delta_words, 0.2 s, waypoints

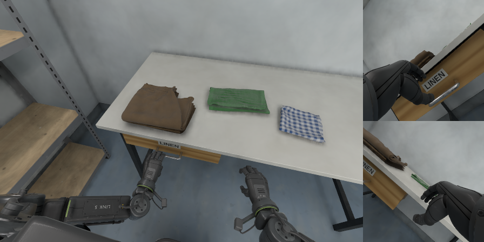R 210 560 221, -4 85 53, 7 -53 85, 39, tips 12 14 105, 17 65 105, 3 66 105, -11 65 102, -23 67 92. L -82 631 327, 19 67 72, -16 74 -65, 41, tips 13 -13 104, 18 -66 105, 4 -66 106, -11 -66 102, -23 -68 92. Base. Head 14 49. Camera 1387, 0 75 66, 100 0 0

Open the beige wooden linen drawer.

R right 0 tipnear 1 open 1t500500500i500500500m500499500r500499500l500500500 L right 10 down 40 away 30 tipaway 0 close 6t499498500i500503500m500501500r500502500l500501500 B500500500 E499500
